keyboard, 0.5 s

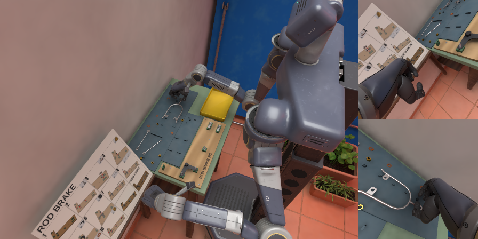R -8 974 973, 4 100 -1, -92 4 40, 7, tips 18 31 107, 18 63 108, 6 43 74, -10 40 66, -22 39 60. L -85 940 371, 0 100 0, 66 0 -75, 8, tips 18 -30 106, 18 -64 108, 6 -43 74, -10 -40 66, -22 -39 60. Base. Camera 1005, 0 76 65, 100 0 0

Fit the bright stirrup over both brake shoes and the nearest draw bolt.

R> d3 f33 s2 i1 j1 x1
